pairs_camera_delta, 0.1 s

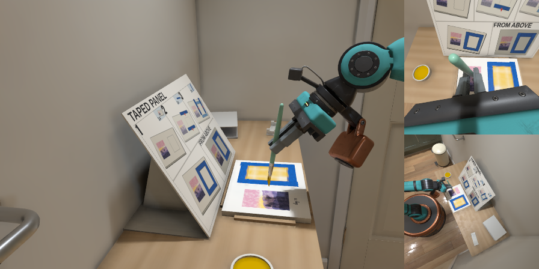R 160 23 634, -65 66 39, 2 -49 87, 10. Camera 409, -6 -93 -36

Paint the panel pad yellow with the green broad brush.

position x=-27 y=+26 z=-72 rotation rx=-1.1 ry=-6.5 rz=-2.4 grip=-10
